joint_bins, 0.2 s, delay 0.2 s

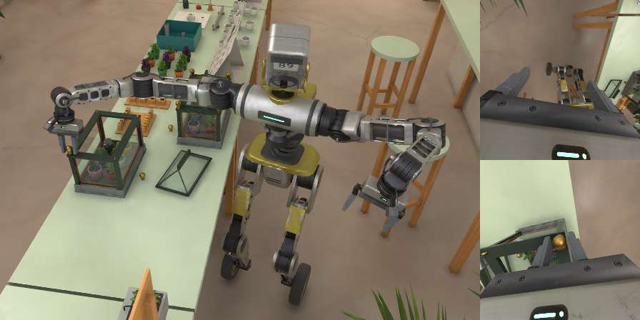R joints 74 81 -64 47 -92 90 -49, 370 -686 206, 16 4 -99, 26 -97 0, 33. L joints -35 117 51 83 -54 100 -162, 419 375 382, 0 -26 -97, 0 -97 26, 110. Torso joints 397. Base. Camera 1348 355 1315, -70 -27 -66, -39 92 4

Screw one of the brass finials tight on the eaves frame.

132 122 126 121 120 133 126 77 128 128 128 128 128 128 128 255 128 128 128 128
